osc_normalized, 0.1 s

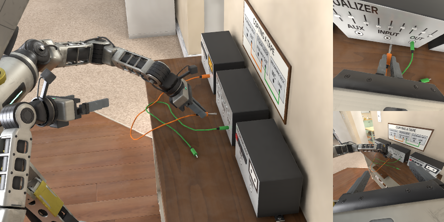R 329 -22 333, 38 87 -31, 92 -33 21, 110. L 544 381 58, 63 15 -76, 25 -97 2, 12. Camera 814 -1012 1005, -23 80 -55, 97 24 -5

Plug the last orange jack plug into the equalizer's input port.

[0.000, 0.000, 0.000, 0.000, 0.000, 0.000, -1.00, 0.007, 0.012, -0.012, -0.001, -0.002, 0.045, 1.00]
